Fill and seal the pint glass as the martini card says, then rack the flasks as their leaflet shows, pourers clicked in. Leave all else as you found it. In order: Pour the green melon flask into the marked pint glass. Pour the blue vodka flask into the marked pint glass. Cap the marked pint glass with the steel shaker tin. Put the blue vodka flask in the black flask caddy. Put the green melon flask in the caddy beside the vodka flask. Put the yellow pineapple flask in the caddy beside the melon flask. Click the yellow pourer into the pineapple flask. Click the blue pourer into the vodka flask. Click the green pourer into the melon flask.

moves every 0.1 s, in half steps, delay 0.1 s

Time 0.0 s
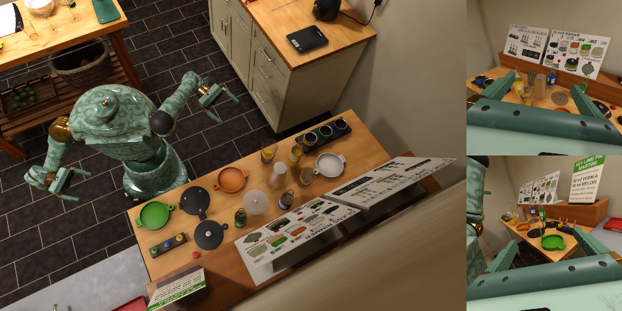C564 R343805365598507479480495402110e260865397 L497771437576514437435513425110e433744406

hold
R501496502e494494502 L499496503e493494505
R499486503e483478507 L500488504e478480514
R498474505e477462512 L500476504e467464520
R498464505498500501500e478450516 L498466505498500501500e464456524
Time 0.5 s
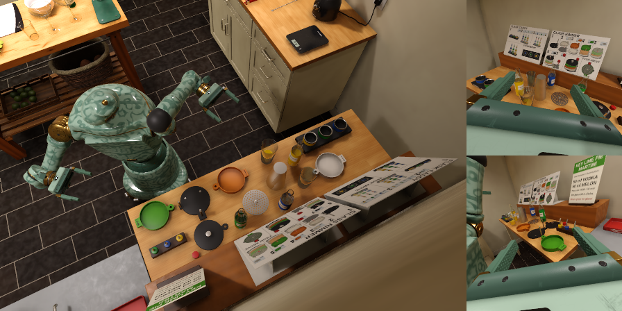C564 R343803365598508479480495402110e259862397 L497769437576514437435513425110e431742407

R502456504e480442515 L500458504e464452522
R501448502e481436512 L502450504500500500500e460450523
R498446501e482434510 L499446503e459452521
R498450501e488442512 L499452503e468456518
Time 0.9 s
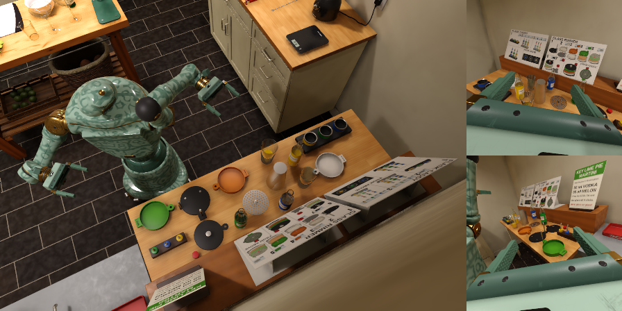C564 R343793366598508480480494402110e254850400 L498759438576514437435512425110e422731413

R500454500e490446513 L498454501e474458515
R501456502e491446515 L500456500e476458515
R500456500e491448515 L500456500e478458516
R500456500e493448514 L500456500e478458516
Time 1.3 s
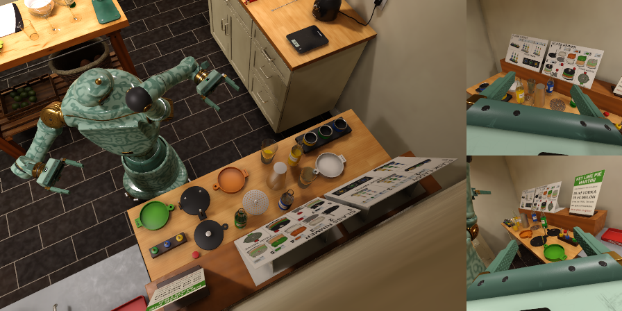C564 R343782366598508480480494402110e252837402 L497749438576514437435512425110e416721416

R500456500e493448514 L500456500e480458515
R500458500e493450514 L498458501e480458515
R500460500e493450514 L498458501e482458514
R500458500e492448512 L500456500e481458517
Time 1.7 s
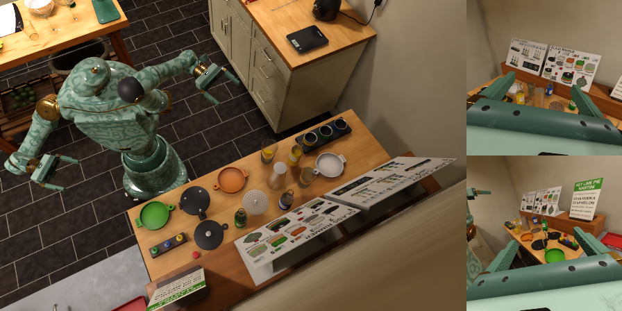C564 R343774365598508480480494402110e251825404 L497741438576514437435512425110e411712420

R500458500e492448512 L502458499e478456520
R500460500e494450511 L500460500e469452535
R500458500e494450511 L500456500e458446550
R498456501e491448510 L500454500e455444558
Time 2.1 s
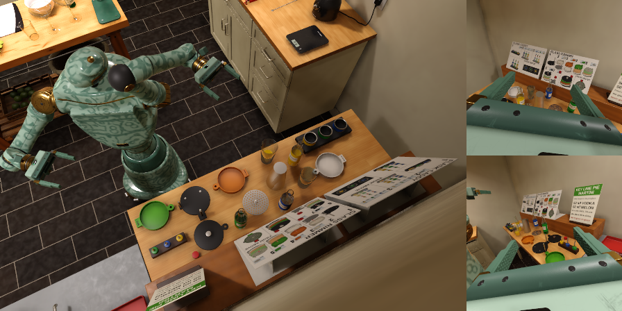C564 R343764365598508480480494402110e249814407 L497730438576514437435512425110e406702425

R498460501e491448510 L499458503e467448551
R499466498e491452515 L499464507e485452532
R501476497e491460515 L501472508e499460518
R501488497e491474510 L500484504498500501500e503476507
